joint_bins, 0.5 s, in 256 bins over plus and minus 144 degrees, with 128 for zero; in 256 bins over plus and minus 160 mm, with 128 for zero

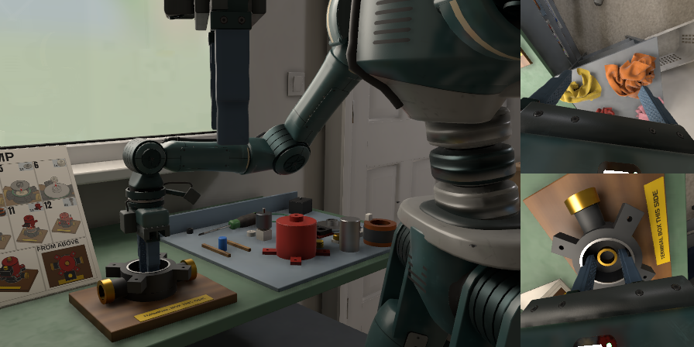R joints 26 27 -33 85 36 -95 4, 462 -232 60, 0 0 -100, -39 92 0, 38. L joints 103 72 -90 127 101 -97 56, 345 282 365, 0 0 -100, 0 100 0, 110. Torso joints 490. Base. Camera 369 683 393, -12 -98 -17, -99 12 0

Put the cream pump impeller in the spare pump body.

120 138 135 143 134 124 129 88 128 128 128 128 128 128 128 255 128 128 128 128
